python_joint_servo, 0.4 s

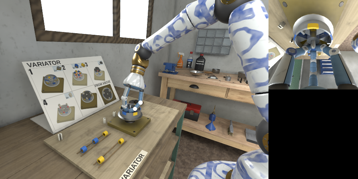R joints 38 28 24 97 15 66 -174, 505 -54 95, 0 44 -90, -86 45 22, 8, tips 0 -14 146, 12 7 146, -6 4 143. Torso joints 482. Base. Camera 218 374 356, 49 -81 -32, -85 -53 5
arm.servo_j([0.669, 0.493, 0.416, 1.686, 0.270, 1.145, -3.030])
arm.gripper.move(0.008)
arm.move_thumb(0.000, -0.014, 0.146)
arm.move_index(0.012, 0.007, 0.146)
arm.move_middle(-0.006, 0.004, 0.143)
torso.move(0.482)
base.move(0.000, 0.000, 0.000)

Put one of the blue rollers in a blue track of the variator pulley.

arm.servo_j([0.669, 0.492, 0.416, 1.686, 0.270, 1.146, -3.030])
arm.move_thumb(0.000, -0.015, 0.146)
arm.move_index(0.013, 0.008, 0.146)
